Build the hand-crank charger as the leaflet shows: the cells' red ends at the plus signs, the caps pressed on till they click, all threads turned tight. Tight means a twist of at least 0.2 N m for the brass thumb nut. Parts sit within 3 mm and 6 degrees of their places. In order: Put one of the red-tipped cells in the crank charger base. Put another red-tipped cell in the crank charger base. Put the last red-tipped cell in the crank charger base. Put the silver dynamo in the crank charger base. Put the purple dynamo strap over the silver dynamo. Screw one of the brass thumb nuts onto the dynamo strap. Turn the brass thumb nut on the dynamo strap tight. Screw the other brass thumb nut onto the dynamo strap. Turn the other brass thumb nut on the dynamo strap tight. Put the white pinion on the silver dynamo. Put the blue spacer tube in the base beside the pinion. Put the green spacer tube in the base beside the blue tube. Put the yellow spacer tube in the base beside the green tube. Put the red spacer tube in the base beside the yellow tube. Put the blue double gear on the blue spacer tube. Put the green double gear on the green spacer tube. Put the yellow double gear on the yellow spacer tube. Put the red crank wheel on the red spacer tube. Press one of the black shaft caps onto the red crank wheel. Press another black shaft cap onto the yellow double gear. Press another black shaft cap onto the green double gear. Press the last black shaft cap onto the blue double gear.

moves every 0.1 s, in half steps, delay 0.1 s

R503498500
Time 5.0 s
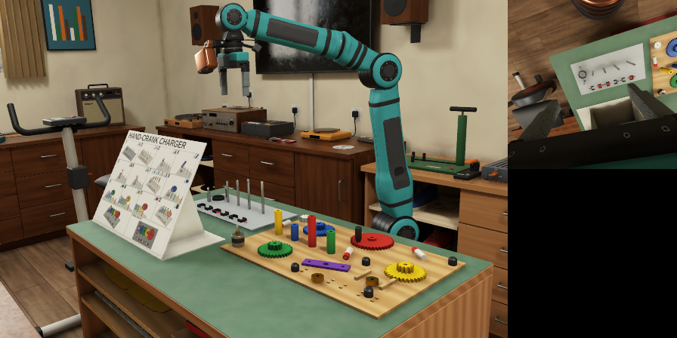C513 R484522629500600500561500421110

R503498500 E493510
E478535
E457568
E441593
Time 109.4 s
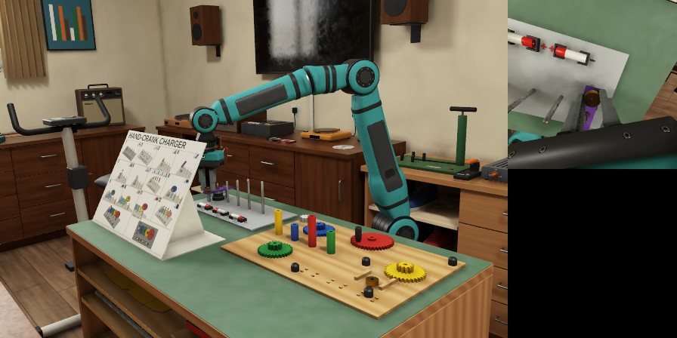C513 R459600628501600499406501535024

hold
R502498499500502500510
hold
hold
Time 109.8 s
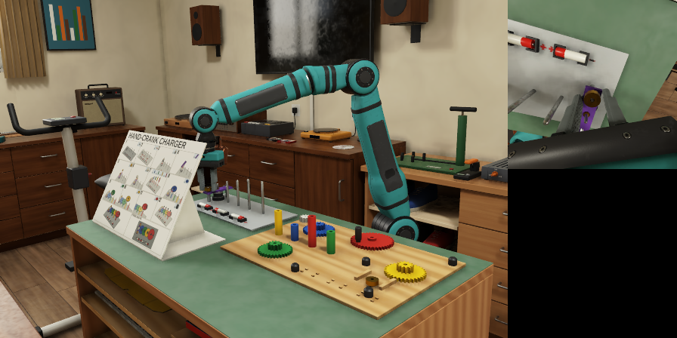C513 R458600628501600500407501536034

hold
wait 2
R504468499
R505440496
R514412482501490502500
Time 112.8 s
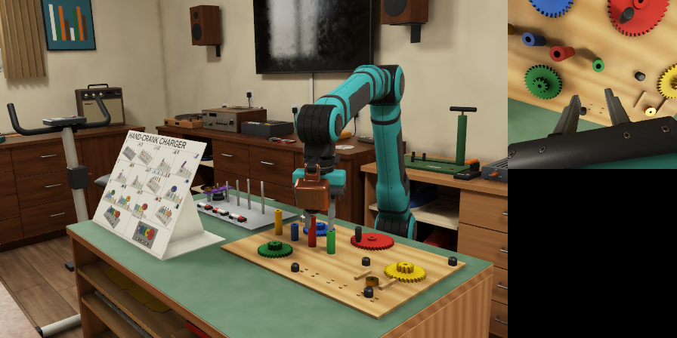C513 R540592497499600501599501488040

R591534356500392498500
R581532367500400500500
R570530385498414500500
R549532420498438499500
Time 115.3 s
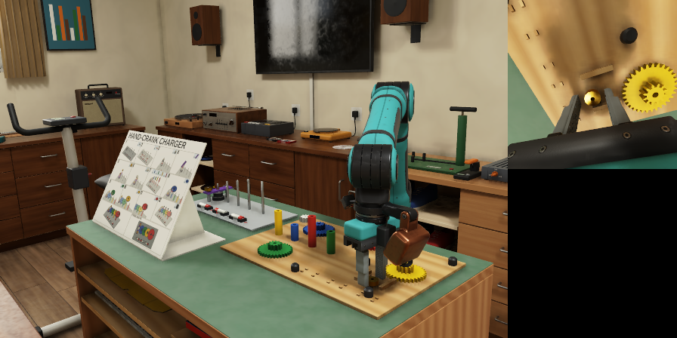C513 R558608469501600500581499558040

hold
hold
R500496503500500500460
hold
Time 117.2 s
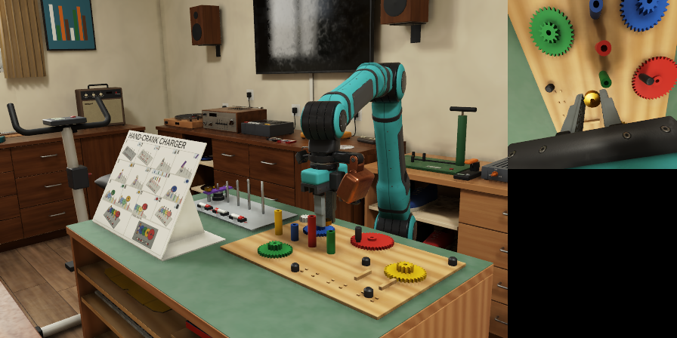C513 R537587512501600500569500573025

R419474666500478500500
R419480667500478500500
R419482668501478502500
R417482668501478502500
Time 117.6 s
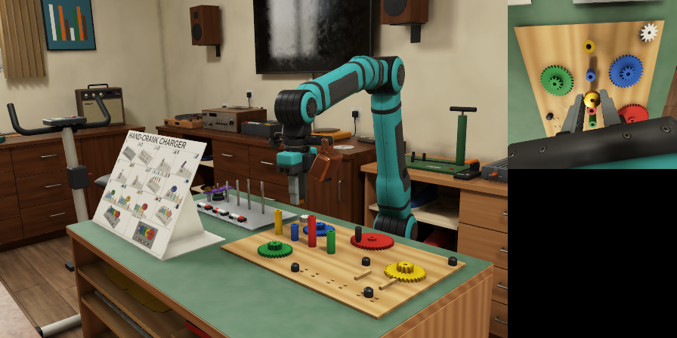C513 R524583539501600499559500581025

R418482668501478502500
R417482668501480502500
R418482668501480502500
R417486668503478501500
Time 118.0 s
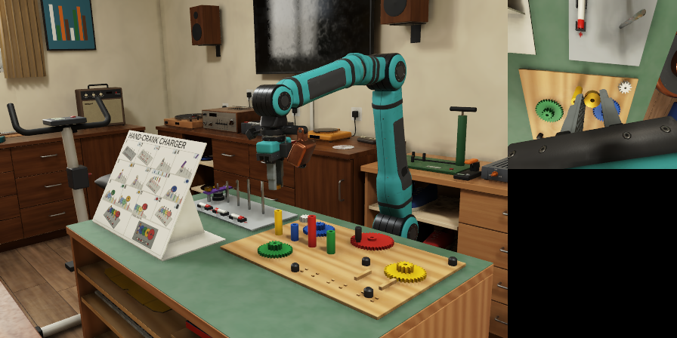C513 R510581566501600499549500587025

R418490667503478501500
R418496666503478501500
R418504667501478502500
R418512667501478502500
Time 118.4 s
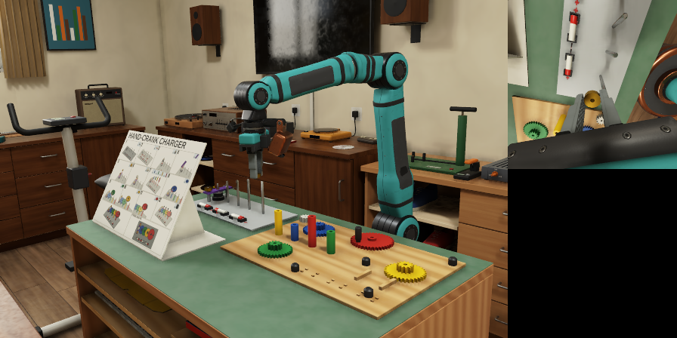C513 R497580593501600499537500593025

R418522666501480502500
R419532664503480501500
R422540659502480499500
R429544645502480499500
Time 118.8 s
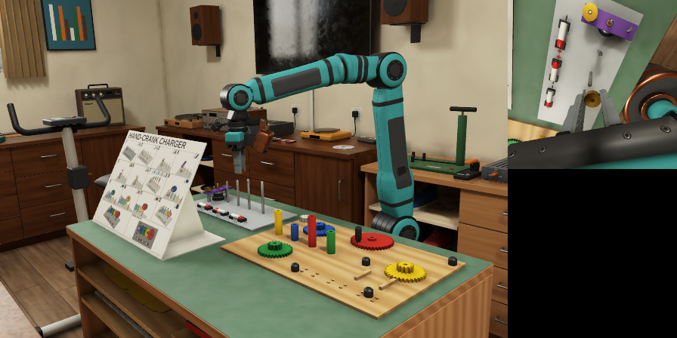C513 R483583620501600499526501597025

R439544625502484501500
R456544588502490502500
R474540552502494502500
R488528525
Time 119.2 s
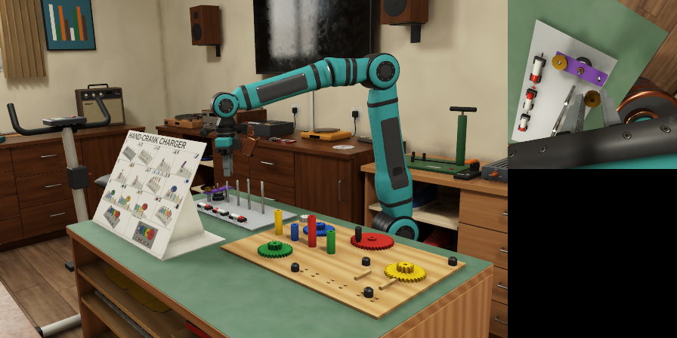C513 R474591639501600499518501598025

R497514509
hold
hold
hold
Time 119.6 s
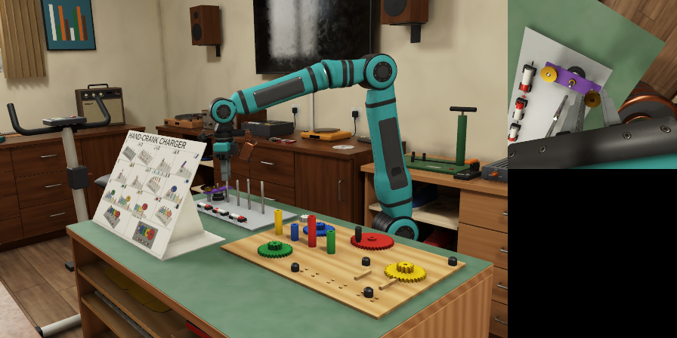C513 R473594641501600500517500599025

hold
hold
R504498497
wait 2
R504496497
hold
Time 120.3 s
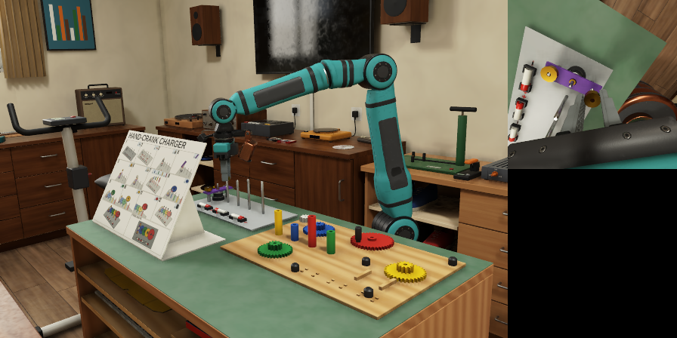C513 R473594640501600500517500599025

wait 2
R502498500
hold
R500502500
R502506500
R502508500
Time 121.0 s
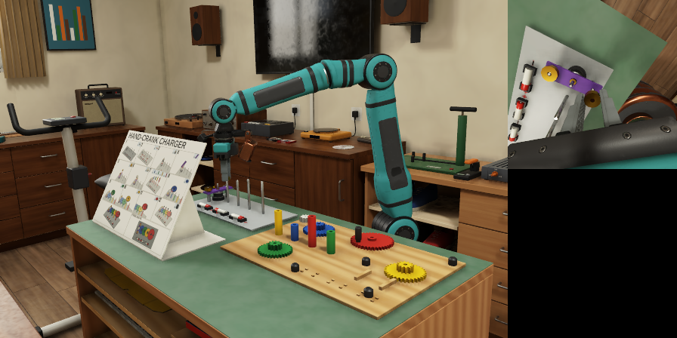C513 R473594640501600500517500599025

R502510500
R502508500
R502510500
R502510500
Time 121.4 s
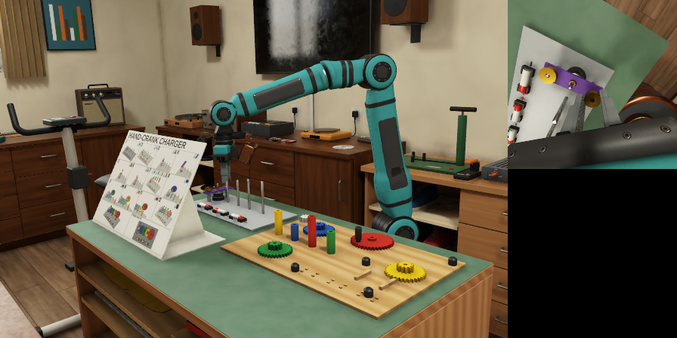C513 R473596640501600500517500599025

R502510500
R502508500
hold
hold
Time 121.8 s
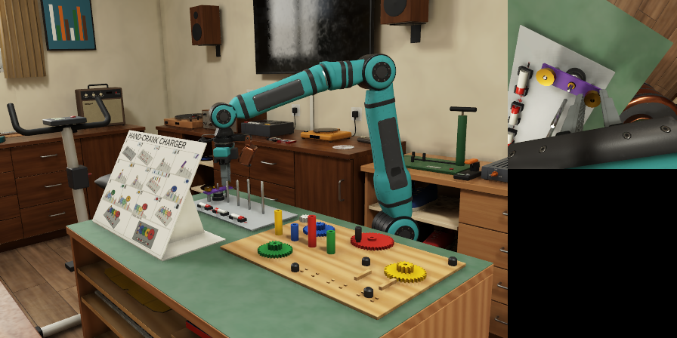C513 R473598640501600500517500599025

hold
hold
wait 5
R504496499502544500500
R504496499502590500500
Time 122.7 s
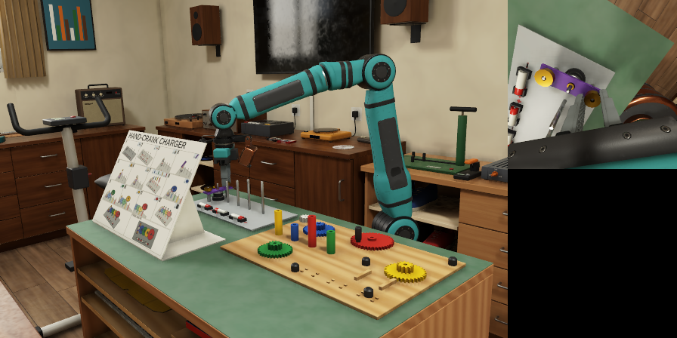C513 R473599640501600500521500598025

R504496499502626500500
R504496499502640499500
R503496498501642502500
R503498497501644501500
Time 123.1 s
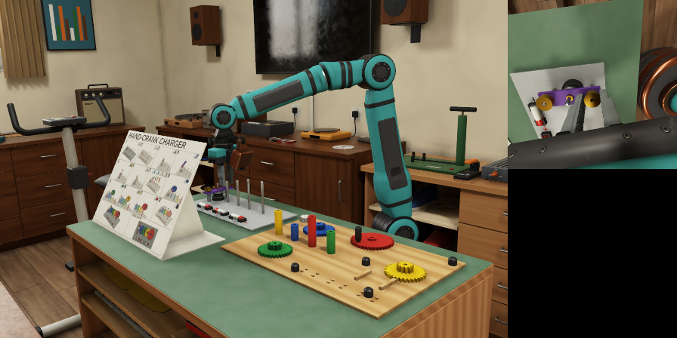C513 R473599641501600500581499559025

R504498498502644501500
R503498499500644500500
R502498498500644500500
R502498498500644500500
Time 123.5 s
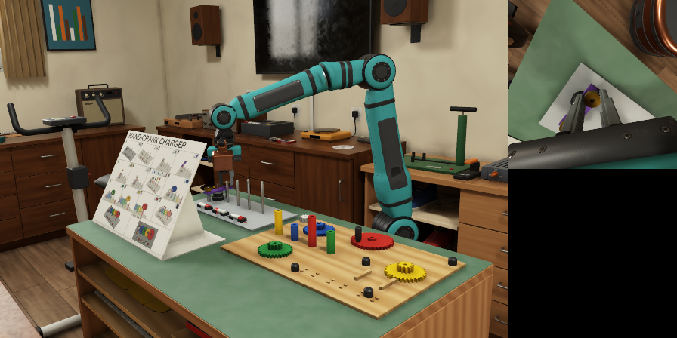C513 R473599641501600500598499482025

R502498498500644502500
R501498497501644502500
R502498499501644502500
R501498499501644501500
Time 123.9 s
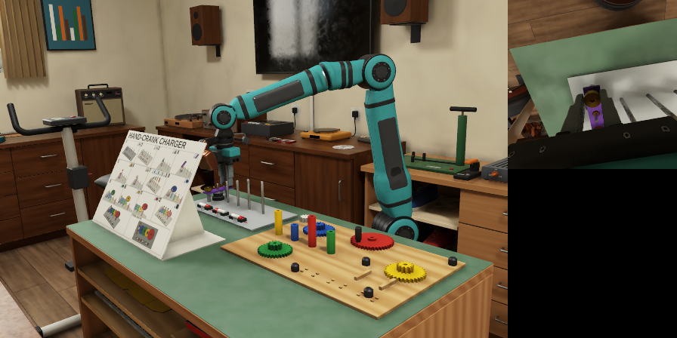C513 R473599640501600500555499416025

R501498498502642501500
R501498498502642501500
R502496498502644500500
R502496498502644500500
